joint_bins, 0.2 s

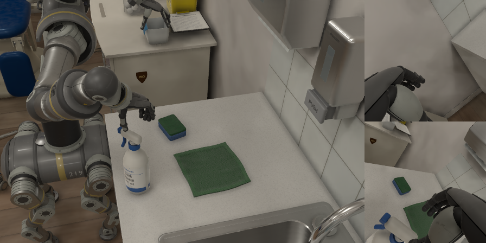R joints -52 74 113 71 108 -115 -60, 302 -649 255, 0 0 -100, 79 61 0, 50, tips 13 8 105, 18 71 106, 3 71 105, -10 71 102, -23 73 92. L joints 126 11 -79 120 -103 105 -74, 465 -77 228, 0 0 -100, -100 0 0, 81, tips 13 10 103, 18 -89 104, 3 -89 105, -11 -90 102, -24 -88 86. Torso joints 202. Camera 235 -1437 917, 18 74 -65, 97 -24 1

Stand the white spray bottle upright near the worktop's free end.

130 122 112 132 133 137 120 133 128 132 128 128 125 128 128 124 128 128 124 128 128 124 128 128 128 128 128 128 128 128 255 128 128 128 128 128 128 128 128 128 128 128 128 128 128 128 128
